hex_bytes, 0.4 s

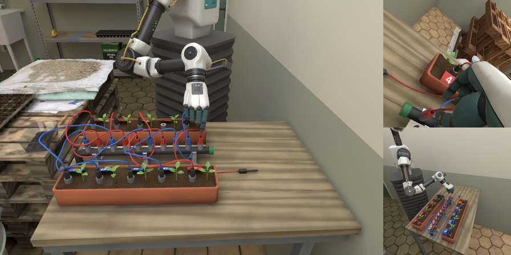R 39 436 704, 3 100 -4, 3 -4 -100, 10, tips 15 30 124, 15 65 126, 7 43 75, -10 41 65, -21 40 60. Base. Camera 586, 1 53 85, 100 -1 0

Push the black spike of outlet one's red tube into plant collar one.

A5F97975687EA467EBE958008008008008008008008008008007F2809800800800800800800
